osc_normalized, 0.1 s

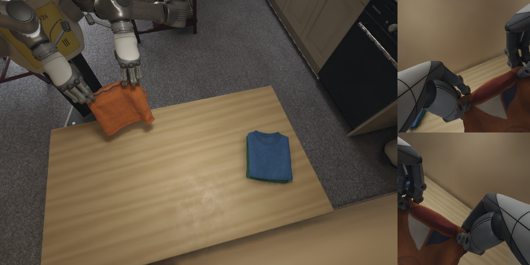R 542 -9 308, 17 16 -97, 96 -24 13, 0, tips 18 47 132, 18 65 136, 5 60 135, -11 56 131. L 579 116 308, 6 -22 -97, -94 32 -14, 0, tips 18 -48 132, 29 -60 135, 6 -61 135, -11 -55 132. Base. Camera 1093 -34 871, -33 31 -89, 68 73 0

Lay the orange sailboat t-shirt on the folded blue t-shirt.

[-0.001, -0.004, 0.000, 0.000, 0.000, 0.000, 1.00, 0.000, 0.000, 0.000, 0.000, 0.000, 0.000, 0.000, 0.000, 0.000, 0.000, 0.000, 0.000, -0.001, -0.004, 0.001, 0.000, 0.000, 0.000, 1.00, 0.000, 0.000, 0.000, 0.000, 0.000, 0.000, 0.000, 0.000, 0.000, 0.000, 0.000, 0.000, 0.004, 0.021, -0.003]
